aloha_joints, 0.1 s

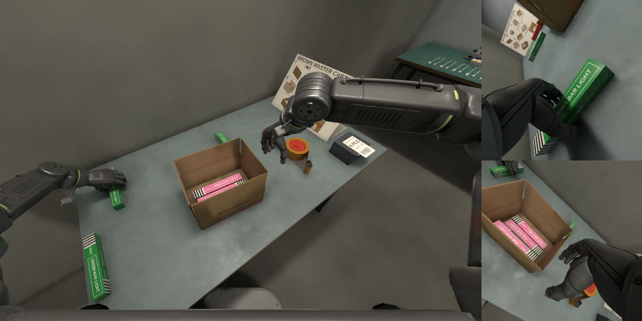R joints 102 43 -99 115 84 -68 42, 467 -95 268, -23 -12 -96, 81 52 -26, 56, tips 13 5 105, 18 73 106, 3 74 106, -11 74 102, -23 75 92. L joints 49 62 -73 46 134 -53 -110, 511 510 23, 20 13 -97, -46 89 2, 53, tips 13 -7 105, 18 -72 105, 3 -72 105, -10 -73 102, -23 -73 92. Torso joints 738. Base. Head 0 50. Camera 131 1 644, 64 0 -77, 0 -100 0
[0.851, 1.082, -1.270, 0.810, 2.340, -0.918, -1.925, 0.65, 0.013, -0.007, 0.105, 0.018, -0.072, 0.105, 0.003, -0.072, 0.105, -0.010, -0.073, 0.102, -0.023, -0.073, 0.092, 1.773, 0.756, -1.727, 2.004, 1.461, -1.187, 0.725, 0.69, 0.013, 0.005, 0.105, 0.018, 0.073, 0.106, 0.003, 0.074, 0.106, -0.011, 0.074, 0.102, -0.023, 0.075, 0.092, 0.738, 0.000, 0.000, 0.000, -0.001, 0.871]

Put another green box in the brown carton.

[0.852, 1.082, -1.271, 0.811, 2.339, -0.918, -1.924, 0.55, 0.013, -0.010, 0.105, 0.018, -0.067, 0.105, 0.003, -0.067, 0.105, -0.010, -0.068, 0.102, -0.023, -0.069, 0.092, 1.773, 0.755, -1.727, 2.003, 1.461, -1.187, 0.725, 0.70, 0.013, 0.004, 0.104, 0.018, 0.074, 0.106, 0.004, 0.074, 0.106, -0.011, 0.074, 0.102, -0.023, 0.076, 0.092, 0.738, 0.000, 0.000, 0.000, -0.001, 0.871]
